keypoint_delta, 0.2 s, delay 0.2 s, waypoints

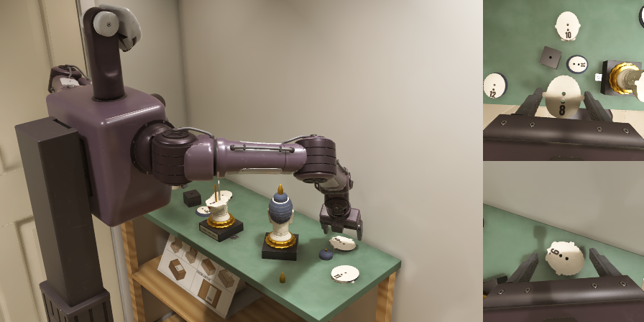R 283 900 1440, 20 87 46, 92 0 -40, 94. L -246 812 1659, 20 97 17, 65 0 -76, 76. Base. Camera 948, -1 41 91, 100 3 0

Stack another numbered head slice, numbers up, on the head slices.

R499499500500500499500500500 L568427444496501504504501496 B500500500
